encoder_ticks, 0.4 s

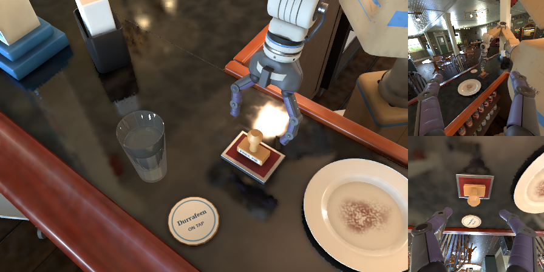R joints 8 124 -3 141 -68 10 97, 253 -480 127, 19 -19 -96, 71 71 0, 92, tips 0 -54 146, 0 54 146. L joints 61 63 -22 132 -35 34 -171, 283 114 387, 2 -100 -7, -99 -1 -11, 126, tips 0 75 146, 0 -74 147. Torso joints 689. Camera 663 -607 696, -57 3 -82, 12 99 -4
2141,3459,2019,3651,1269,2158,3156,92,0,-54,146,0,54,146,2741,2766,1793,3547,1649,2430,107,126,0,75,146,0,-74,147,689

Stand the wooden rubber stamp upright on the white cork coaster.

2119,3427,1993,3662,1273,2098,3159,86,0,-53,146,0,53,146,2741,2765,1793,3547,1649,2430,107,126,0,75,146,0,-74,147,689
